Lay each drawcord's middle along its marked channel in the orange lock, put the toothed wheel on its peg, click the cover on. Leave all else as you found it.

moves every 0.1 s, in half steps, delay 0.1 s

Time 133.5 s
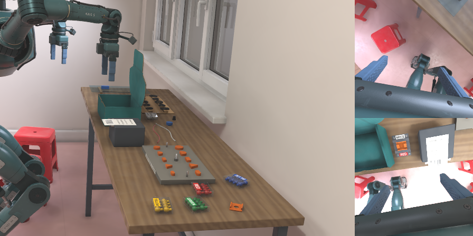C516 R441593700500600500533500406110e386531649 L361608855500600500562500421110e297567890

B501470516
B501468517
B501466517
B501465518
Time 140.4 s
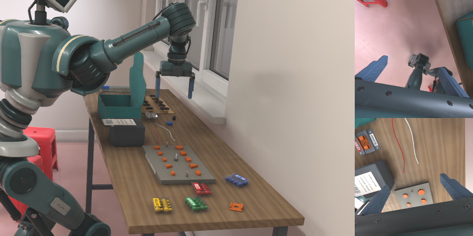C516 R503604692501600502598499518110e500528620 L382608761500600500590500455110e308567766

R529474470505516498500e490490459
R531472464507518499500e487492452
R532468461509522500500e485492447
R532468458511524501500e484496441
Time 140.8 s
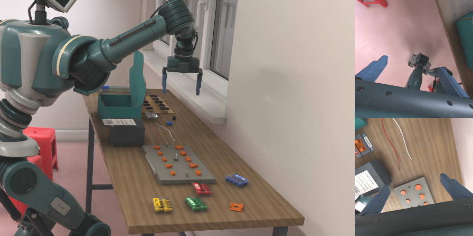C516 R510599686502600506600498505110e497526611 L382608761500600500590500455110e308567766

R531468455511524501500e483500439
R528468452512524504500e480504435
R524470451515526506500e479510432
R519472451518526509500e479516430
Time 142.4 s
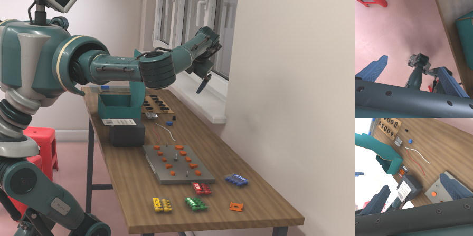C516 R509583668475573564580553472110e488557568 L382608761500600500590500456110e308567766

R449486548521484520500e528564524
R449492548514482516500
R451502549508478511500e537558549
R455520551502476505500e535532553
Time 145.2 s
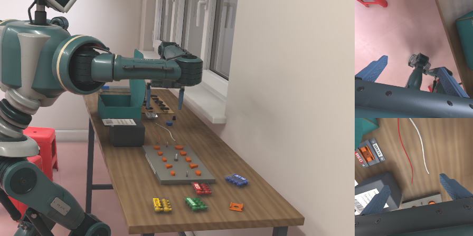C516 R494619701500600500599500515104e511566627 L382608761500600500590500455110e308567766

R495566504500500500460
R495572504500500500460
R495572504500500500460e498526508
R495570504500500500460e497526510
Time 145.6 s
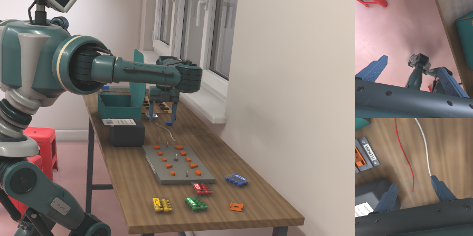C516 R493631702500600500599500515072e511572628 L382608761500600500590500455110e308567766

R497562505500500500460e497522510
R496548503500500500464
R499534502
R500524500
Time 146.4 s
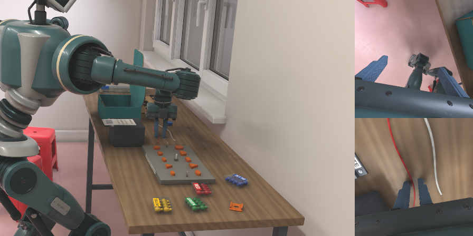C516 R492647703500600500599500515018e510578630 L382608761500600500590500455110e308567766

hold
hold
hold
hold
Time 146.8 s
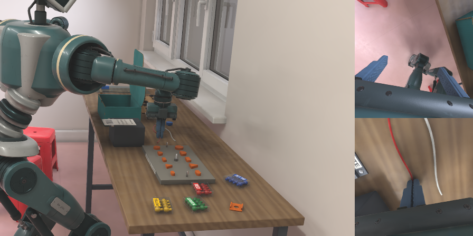C516 R492647703500600500599500515002e510578630 L382608761500600500590500456110e308567766

hold
R500488500
R497466501
R492434502500502500500
R486414504500504500500
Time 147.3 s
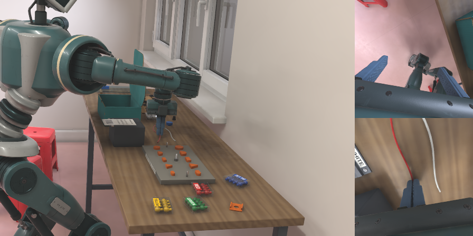C516 R491643703500600500599500515002e510577630 L382608761500600500590500456110e308567766

R478396507499504502500
R466384509499504502500e500446518 Le501500498
R446384512500504500500
R427394513500504500500
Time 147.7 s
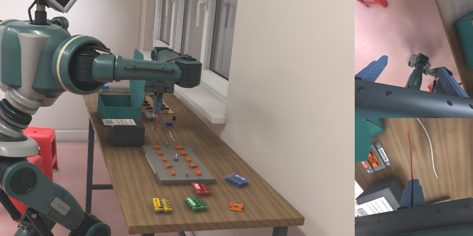C516 R487623704500600500599500512002e510568632 L382608761500600500590500456110e308567766

R414416513498504499500
R405438513498504499500
R399466512500504500500
R397486511499504502500e477476560
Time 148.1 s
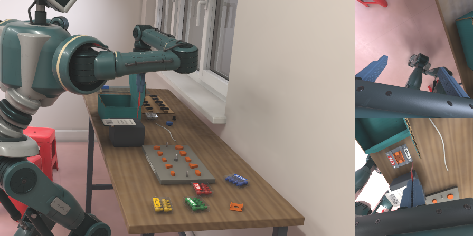C516 R467604707501600500600499509002e508559642 L382608761500600500590500456110e308567766

R398500509499504502500e472482565
R400506510500504500500
R408508510
R421508508502504501500
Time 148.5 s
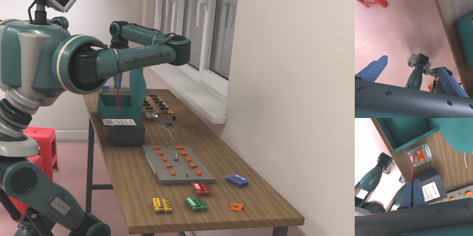C516 R448603709500600500600500506002e502555656 L382608761500600500590500456110e308567766

R443506506
R464504503
R483502502
hold
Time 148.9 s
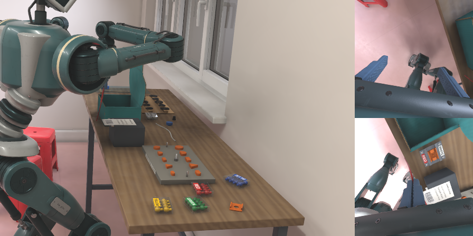C516 R435605710500600500600500504002e496555665 L382608761500600500590500455110e308567766

hold
hold
hold
hold
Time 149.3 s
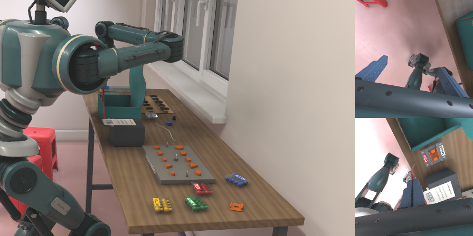C516 R435605710500600501600500504002e496555665 L382608761500600500590500455110e308567766

hold
hold
hold
hold
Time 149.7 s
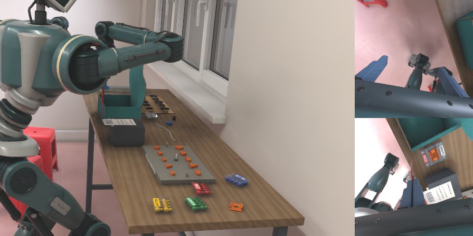C516 R435605710500600501600500504002e496555665 L382608761500600500590500456110e308567766

hold
hold
hold
hold
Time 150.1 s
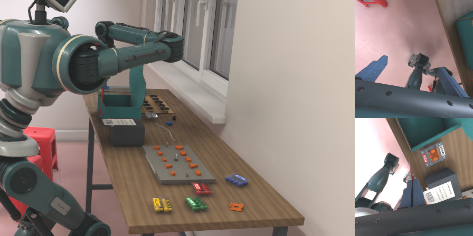C516 R435605710500600501600500504002e496555665 L382608761500600500590500456110e308567766

hold
hold
hold
hold
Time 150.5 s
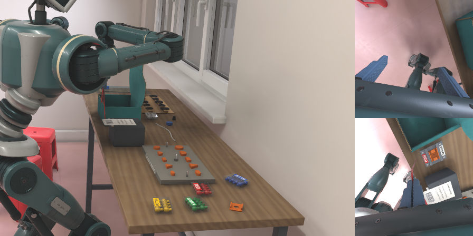C516 R435605710500600501600500504002e496555665 L382608761500600500590500456110e308567766

hold
hold
hold
hold
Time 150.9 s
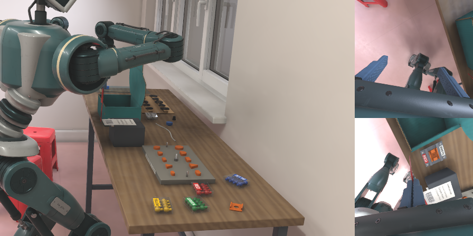C516 R435605710500600501600500504002e496555665 L382608761500600500590500455110e308567766

hold
hold
hold
hold
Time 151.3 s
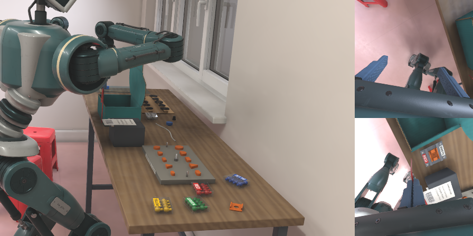C516 R435605710500600501600500504002e496555665 L382608761500600500590500455110e308567766

hold
hold
hold
hold
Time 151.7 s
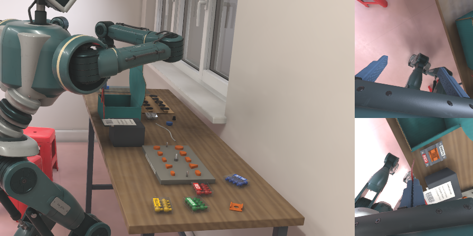C516 R435605710500600501600500504002e496555665 L382608761500600500590500455110e308567766

hold
hold
hold
hold
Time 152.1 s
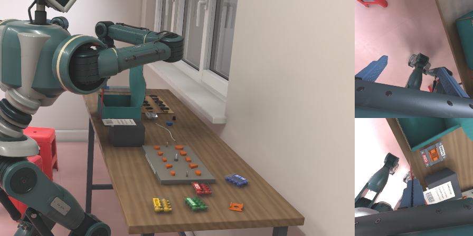C516 R435605710500600501600500504002e496555665 L382608761500600500590500455110e308567766

hold
hold
hold
hold
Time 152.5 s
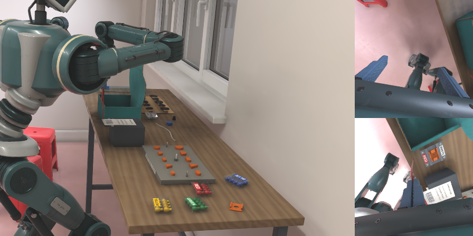C516 R435605710500600501600500504002e496555665 L382608761500600500590500455110e308567766

hold
hold
R515526492498502499500
R532554487498504499500
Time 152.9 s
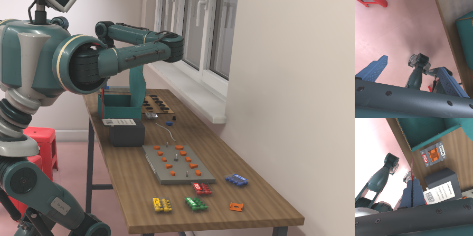C516 R435605710500600501600500504002e496555665 L382608761500600500590500455110e308567766

R541568483500504500500
R540562489500504500500
R528540520497504501500
R519518553496502500500
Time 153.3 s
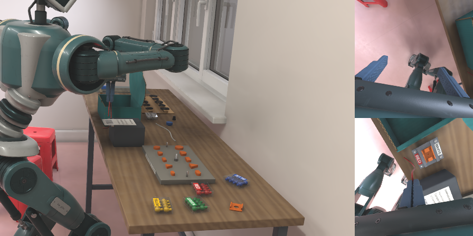C516 R442617707500600500600500502002e501562660 L382608761500600500590500455110e308567766

R513506573494500499500
R513510568493500501500e469498545
R512534533488500501500
R511562497485500499500
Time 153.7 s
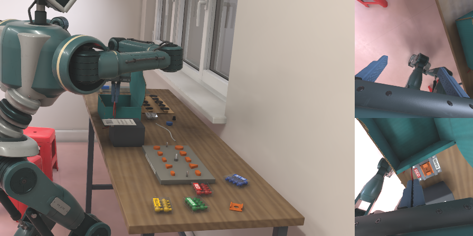C516 R446621721500600494600500500002e496564667 L382608761500600500590500455110e308567766

R510578476482500500500
R510576473482500500500
R505548482488500501500
hold
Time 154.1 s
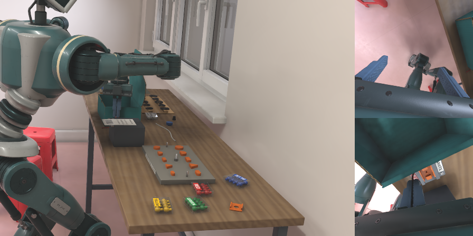C516 R447634717500598483600500501002e495571668 L382608761500600500590500455110e308567766

R500500500
hold
hold
hold
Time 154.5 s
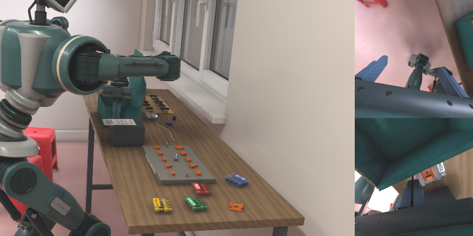C516 R447637716500598481600500501002e495572669 L382608761500600500590500455110e308567766

hold
R504506480498494499500
R507512461496490500500
R509518450496488500500
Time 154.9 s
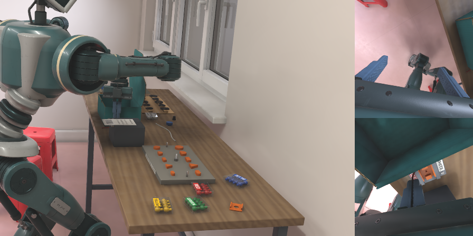C516 R448637714501598480600500503002e495572668 L382608761500600500590500455110e308567766

R509516453494488499500
R510512460494490499500
R512508470493492501500
R511508474496494500500
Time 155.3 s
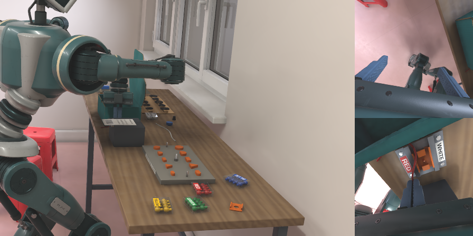C516 R450640705503597477599500511002e499574663 L382608761500600500590500455110e308567766

R514508478496492500500
R520510488497484501500e504496493
R527512501497476501500
R530514507498474499500
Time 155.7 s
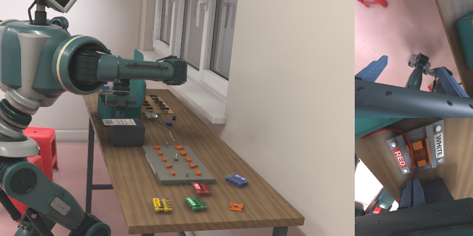C516 R454642701505597474598500520002e500574660 L382608761500600500590500456110e308567766

R528514506500476500500
R519508503500484500500
hold
hold
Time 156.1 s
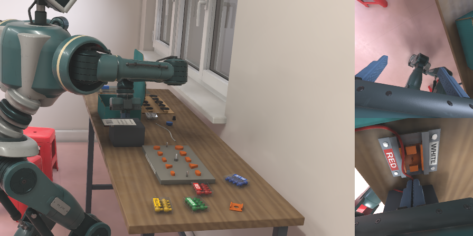C516 R459644702509596475594501534002e501574659 L382608761500600500590500455110e308567766

hold
hold
hold
R497502501
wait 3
R500500500500500500512
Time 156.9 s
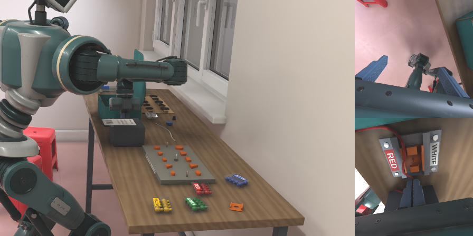C516 R458645702509596475594500534002e501574660 L382608761500600500590500455110e308567766

hold
hold
hold
R500488500502500501526
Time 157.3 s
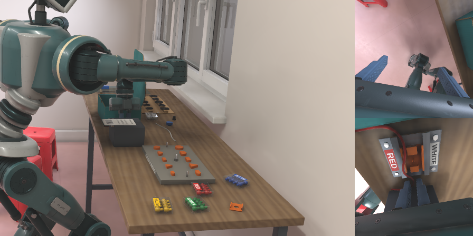C516 R458645702509596475594500534014e501574660 L382608761500600500590500455110e308567766

R501466498504502500500
R504442497512508502500
R508424498524518506500
R512426495529522509500
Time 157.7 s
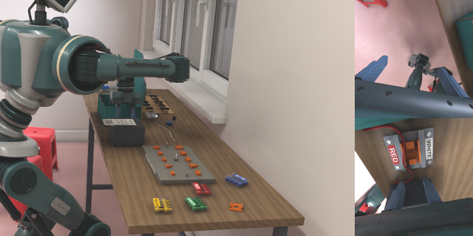C516 R458638702508597479595500532040e502571657 L382608761500600500590500455110e308567766

R509444496523518508500
R504468497513510505500
R500486500e504490488
Re502492496
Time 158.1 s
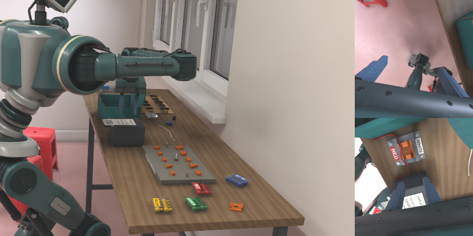C516 R460626702501600495598500519040e507566646 L382608761500600500590500456110e308567766

hold
hold
hold
R497522501503496499476
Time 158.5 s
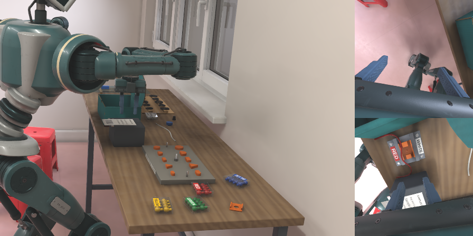C516 R460626702501600495598500520040e507565645 L382608761500600500590500455110e308567766

R495544504504494500500
R492568507504492502500
R490578506506490501500
R491570504506490501500
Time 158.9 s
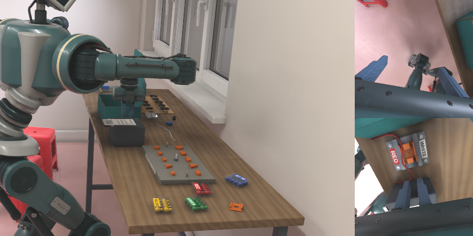C516 R459636703500600497597501524016e507570646 L382608761500600500590500455110e308567766

R494550503504494500500
R498534504
R499526502
R500514500
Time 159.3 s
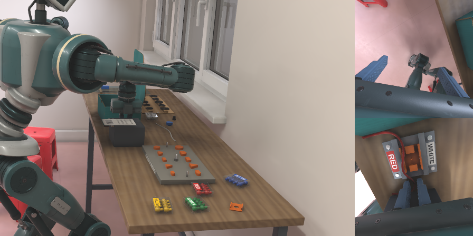C516 R458646703500600500596500528016e506576646 L382608761500600500590500456110e308567766

hold
hold
R501504498500500500484
hold
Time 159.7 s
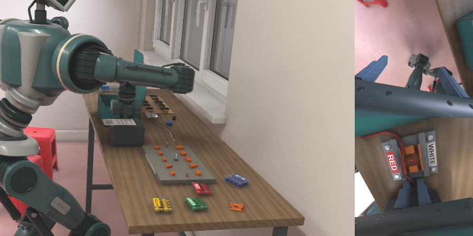C516 R458647703500600500596500528015e506577646 L382608761500600500590500455110e308567766

hold
R504504500498500499500
R504502500
R503486499496502498500e502482505
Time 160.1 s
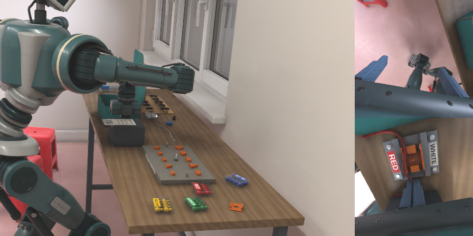C516 R457647703499600500596500528002e506577646 L382608761500600500590500455110e308567766

R502468496495504497500
R496458495492506498500
R496466495492504498500
R498494499
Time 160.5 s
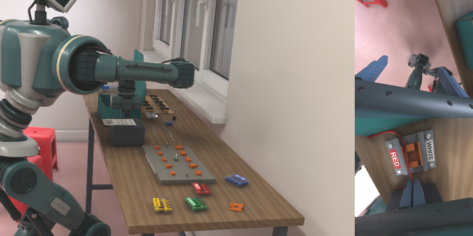C516 R457641702501600496597500525002e506573648 L382608761500600500590500456110e308567766

R500522500498502499500
R500534500
R500532500
R500520500
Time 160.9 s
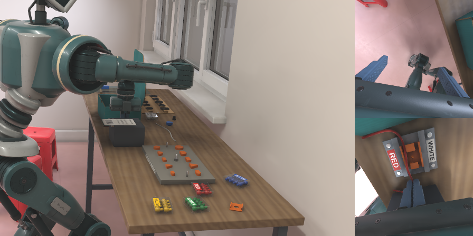C516 R457644702501600495597500525002e505575649 L382608761500600500590500455110e308567766

R500508500500500500512
hold
hold
hold
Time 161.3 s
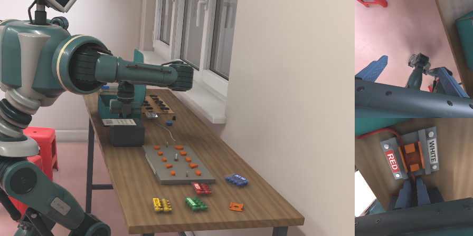C516 R457646702501600494597500525014e505576649 L382608761500600500590500455110e308567766

R500496500
R500484500
R501470498500500500530
R501450498
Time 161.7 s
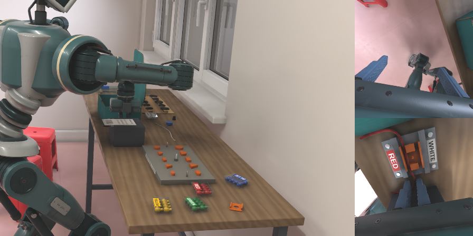C516 R457644702501600495597500525014e505575649 L382608761500600500590500455110e308567766

R503436499502502501500
R503434499504504502500
R504440497502504501500
R504456497502504501500
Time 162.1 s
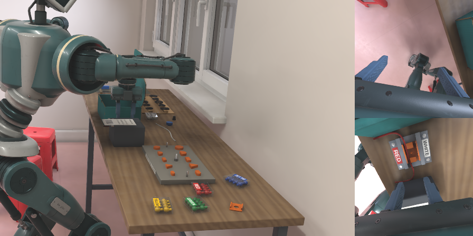C516 R458633702501600496597500523042e506570647 L382608761500600500590500455110e308567766

R503470499
hold
R500496500
hold
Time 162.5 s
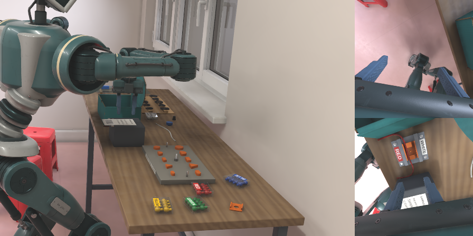C516 R458626702500600497598500521044e507567646 L382608761500600500590500456110e308567766

hold
R516498504504502500496e506494485
R536496508506502501500e509492471 Le500500500
R560496514511504501500
R579498517512506502500
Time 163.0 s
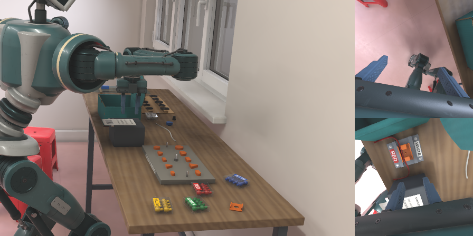C516 R462626702500600499598500521040e508565643 L382608761500600500590500456110e308566766

R596502520512508502500
R604516517508508502500
R604528517500508500500
R600538513496508500500
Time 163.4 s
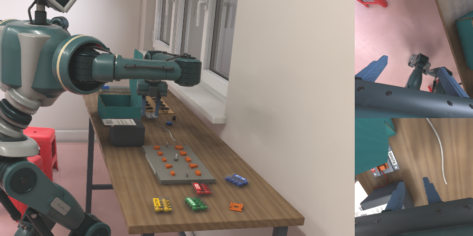C516 R481627706499600506599500516040e510568633 L382608761500600500590500455110e308567766

R587540510494508499500e499512506
R573534507492506498500e498508512
R549524506e498504517
R529516504496502498500
